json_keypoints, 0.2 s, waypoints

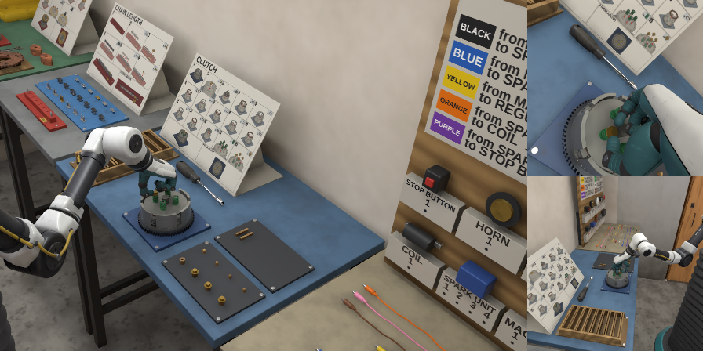R 539 -296 950, -6 3 -100, 87 -48 -7, 6, tips 17 32 106, 18 62 108, 6 44 74, -10 40 66, -21 39 60. Base. Camera -544 -845 1852, 80 20 -57, 28 -96 7
{"arm": {"points": [546.2, -299.0, 1070.2, 527.4, -289.4, 951.3, 550.2, -301.9, 949.6], "thumb": [16.9, 31.6, 106.4], "index": [18.2, 61.6, 107.8], "middle": [6.4, 43.6, 74.3], "ring": [-9.6, 40.3, 66.0], "little": [-21.3, 38.8, 59.9]}, "base": [0.0, 0.0, 0.000]}

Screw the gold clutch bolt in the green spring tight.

{"arm": {"points": [548.9, -295.3, 1070.6, 527.9, -294.5, 951.7, 553.5, -295.4, 950.0], "thumb": [16.9, 31.4, 106.5], "index": [17.8, 61.3, 107.7], "middle": [6.4, 43.7, 74.5], "ring": [-9.7, 39.9, 65.6], "little": [-21.0, 39.2, 59.6]}}
